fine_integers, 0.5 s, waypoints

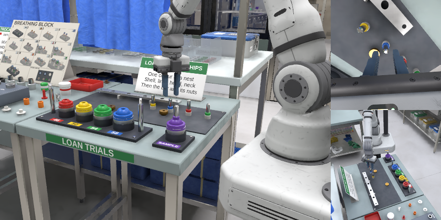R 500 -91 71, 0 0 -100, -51 -86 0, 28. Camera -105 752 359, 57 -76 -32, -80 -60 2
49996,-9073,7082,30313,-8248,67,2813

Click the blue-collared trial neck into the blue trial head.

50038,-9033,3335,30302,-8259,73,2813
